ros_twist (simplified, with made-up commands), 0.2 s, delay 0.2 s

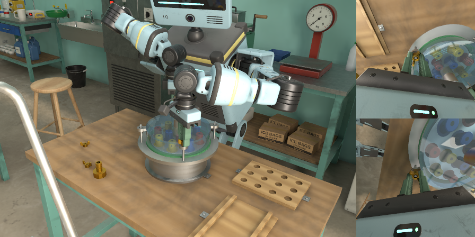R 326 60 1028, 0 0 -100, 78 62 0, 17. L 515 250 1026, 0 0 -100, -38 -93 0, 17. Base. Camera 1212 763 1522, -71 -55 -43, -62 79 1

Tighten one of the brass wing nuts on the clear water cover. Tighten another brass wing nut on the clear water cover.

right_twist: {linear: {x: 0.002, y: -0.002, z: 0.000}, angular: {x: 0.00, y: 0.00, z: -0.10}}
right_gripper: {position: 0.051}
left_twist: {linear: {x: 0.001, y: 0.000, z: 0.002}, angular: {x: 0.00, y: 0.00, z: -0.10}}
left_gripper: {position: 0.051}
cmd_vel: {linear: {x: 0.000, y: 0.000}, angular: {z: 0.00}}
